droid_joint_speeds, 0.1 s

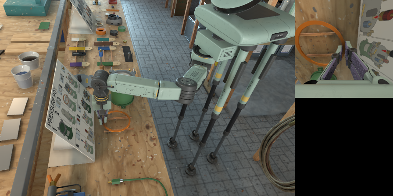R joints -43 103 91 76 76 92 -104, 824 49 51, -1 0 -100, 95 -33 -1, 7. Torso joints 596. Base. Camera 1034 755 879, -40 -62 -67, -88 46 10

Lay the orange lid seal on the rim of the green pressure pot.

[0.09, 0.32, -0.28, -0.30, -0.18, 0.40, 0.95, 1.00, -0.001, 0.000, 0.000, 0.00]
